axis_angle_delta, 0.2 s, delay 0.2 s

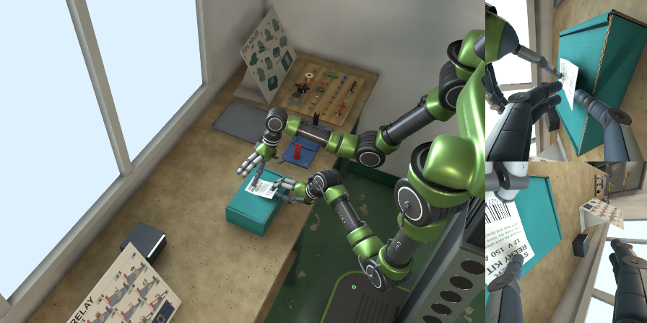R 632 15 962, 19 84 -50, 10 49 86, 126, tips 0 -76 146, 12 74 147, -12 74 147. L 530 -14 916, 91 -4 -40, -40 2 -91, 18, tips 0 21 145, 12 -14 147, -12 -14 146. Base. Camera 178 979 2243, 30 -60 -75, -90 -44 0

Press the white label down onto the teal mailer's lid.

right position: 0.0 -0.2 -1.0; rotation: 0.91 0.40 0.13 0.8; thumb: 0.0 -2.4 -1.5; index: 0.0 0.0 0.0; middle: 0.0 0.0 0.0
left position: -0.5 0.0 0.6; rotation: 0.28 0.91 0.30 0.1; gripper: 1.4; thumb: 0.0 -0.5 0.1; middle: 0.0 0.1 0.0
